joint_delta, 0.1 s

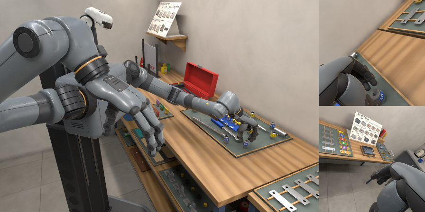R joints 121 124 -88 105 -76 86 -172, 423 -398 1199, 0 0 -100, 100 0 0, 96, tips 17 -13 122, 29 106 123, 6 107 125, -18 107 121. L joints 42 39 -38 93 21 -89 72, 674 224 858, 0 -1 -100, -86 -51 0, 28, tips 17 -25 124, 26 -69 125, 6 -69 125, -13 -40 66. Torso joints 577. Base. Camera 621 -751 1453, -33 85 -42, 94 35 -2

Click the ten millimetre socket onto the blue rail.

R500501500502500499500500 L491499485489494520512491t500495500i499506500m500505500r500499499 B500500500
